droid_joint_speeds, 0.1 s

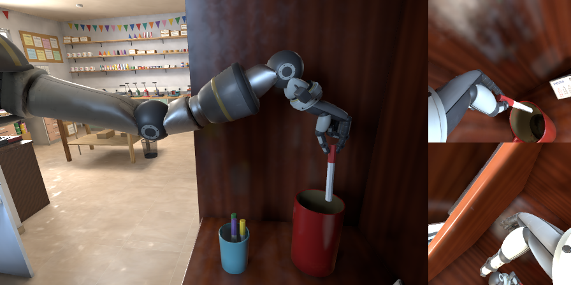R joints 41 -15 -24 137 -4 -74 91, 456 45 645, 46 87 17, 84 -49 22, 81, tips 13 -10 103, 18 89 104, 3 90 105, -11 90 102, -24 88 86. L joints 65 18 -17 53 20 -74 12, 754 288 325, 8 -2 -100, -98 -16 -8, 3, tips 13 -27 104, 13 -48 105, 6 -38 53, -9 -36 47, -18 -35 43. Torso joints 363. Camera 571 -199 497, -15 94 -31, 99 15 -4

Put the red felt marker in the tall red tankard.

[0.00, 0.00, 0.00, 0.00, 0.00, 0.00, 0.00, 0.00, 0.000, 0.000, 0.000, 0.000, 0.000, 0.000, 0.000, 0.000, 0.000, 0.000, 0.000, 0.000, 0.000, 0.000, 0.000, -0.20, -0.04, 0.00, -0.12, -0.04, 0.31, 0.01, 1.00, 0.000, 0.000, 0.000, 0.000, 0.000, 0.000, 0.000, 0.000, 0.000, 0.000, 0.000, 0.000, 0.000, 0.000, 0.000, 0.000]
